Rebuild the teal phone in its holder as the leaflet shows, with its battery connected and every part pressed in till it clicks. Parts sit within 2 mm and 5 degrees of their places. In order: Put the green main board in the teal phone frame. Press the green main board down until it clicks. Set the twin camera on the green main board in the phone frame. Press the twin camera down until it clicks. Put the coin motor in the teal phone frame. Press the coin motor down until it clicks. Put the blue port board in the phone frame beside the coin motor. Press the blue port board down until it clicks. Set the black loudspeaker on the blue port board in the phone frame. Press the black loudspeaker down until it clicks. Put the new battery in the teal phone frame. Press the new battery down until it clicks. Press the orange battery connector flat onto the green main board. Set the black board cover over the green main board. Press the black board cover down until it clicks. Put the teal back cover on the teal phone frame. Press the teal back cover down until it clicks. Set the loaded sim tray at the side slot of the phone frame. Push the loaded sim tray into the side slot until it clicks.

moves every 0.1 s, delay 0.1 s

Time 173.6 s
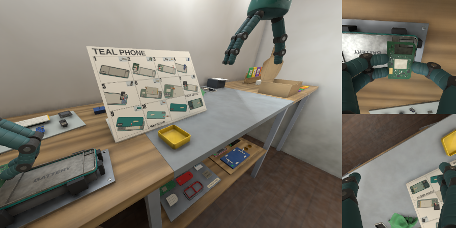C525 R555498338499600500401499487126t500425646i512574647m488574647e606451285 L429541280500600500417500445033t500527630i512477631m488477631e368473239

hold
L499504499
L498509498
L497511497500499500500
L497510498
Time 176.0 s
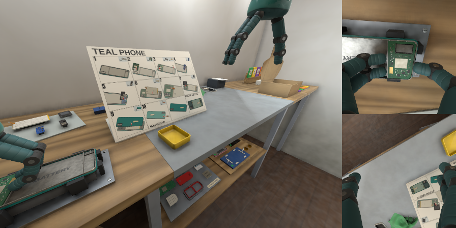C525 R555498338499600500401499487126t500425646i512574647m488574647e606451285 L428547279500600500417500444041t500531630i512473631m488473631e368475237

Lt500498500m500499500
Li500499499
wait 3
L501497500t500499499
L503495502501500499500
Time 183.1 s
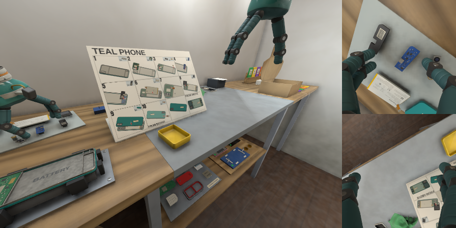C525 R555498338499600500401499487126t500425646i512574647m488574647e606450285 L389548333505597523483524404078t500548646i512453647m488453647e373479247

L498500491
L498501490t500501500
L498501491
L499500493
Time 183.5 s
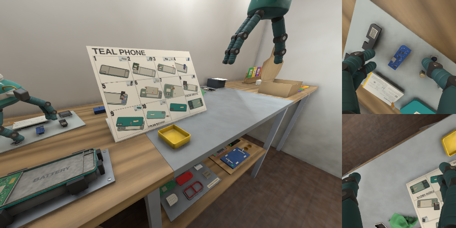C525 R555497338499600500401499487126t500425646i512574647m488574647e606450285 L388548329505597524483524405078t500548646i512453647m488453647e371478243

L499500496
hold
hold
L500497501
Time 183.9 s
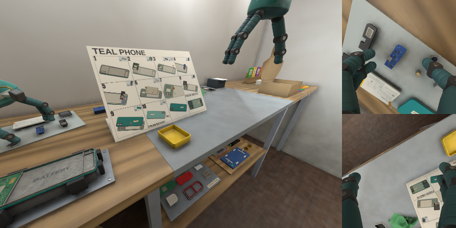C525 R555498338499600500401499487126t500425646i512574647m488574647e606450285 L388547328505597524483524405078t500548646i512453647m488453647e371478242

L500493501t500496499i500503499m500504498
L499490496497500501500t500491492i500511488m500512488
L498491488494500502500t500489488i500512487m500512486
L495499477489500502500t500488486i500512486m500512487
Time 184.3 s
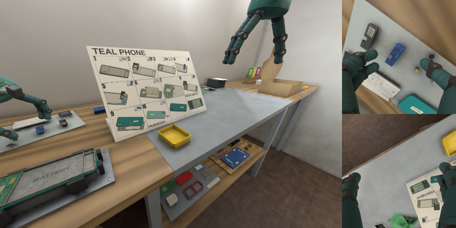C525 R555498338499600500401499487126t500425646i512574647m488574647e606450285 L388544326503598520482520404059t500540639i512464638m488464637e370476242

L493508468485500503500t500490490i500511492m500510493
L495510472486500503500t500493495i500511496m500511497
L497507482491500502500i500509499m500511499
L499504492495500501500t500497500i500511500m500511500
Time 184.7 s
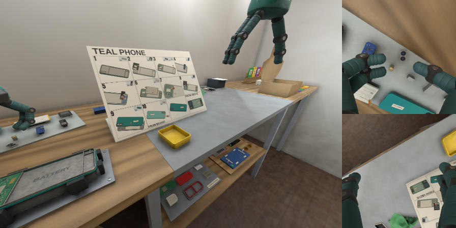C525 R555498338499600500401499487126t500425646i512574647m488574647e606450285 L386547315500600502482502402036t500529629i512476631m488477631e370476242

L500502497498500500500t500495500i500505500m500505500
L500500500t500492500i500505500m500505500
Lt500489500i500503500
Lt500498499i500503499m500503499
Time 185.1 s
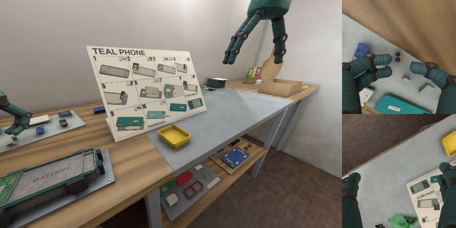C525 R555498338499600500401499487126t500425646i512574647m488574647e606450285 L385548314500600500482500402022t500522630i512483631m488484631e370476242

Lt500499500i500502500m500501500
Lm500501500
Lt500495498i500504498m500504498
Lt500496500i500501500m500499500
Lt500496498i500503499m500502499
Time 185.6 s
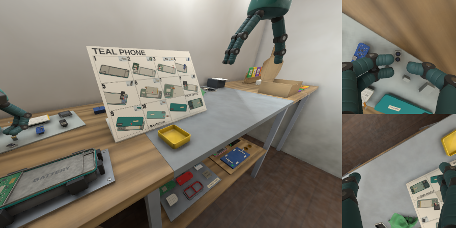C525 R555498338499600500401499487126t500425646i512574647m488574647e606450285 L385547314500600500482500402015t500518629i512486630m488486630e370476242

Lt500499501i500498501m500498501
hold
Li500498501
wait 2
L500503500
L500506501
L500510501
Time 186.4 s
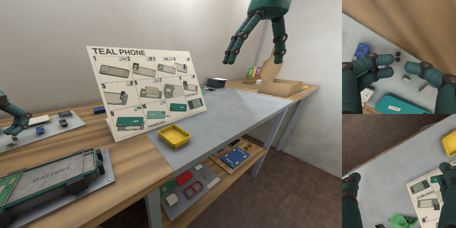C525 R555498338499600500401499487126t500425646i512574647m488574647e606450285 L386548314500600500482500402015t500517629i512485631m488485630e370476242

L499512501
L499512501
L500510501
L500507500
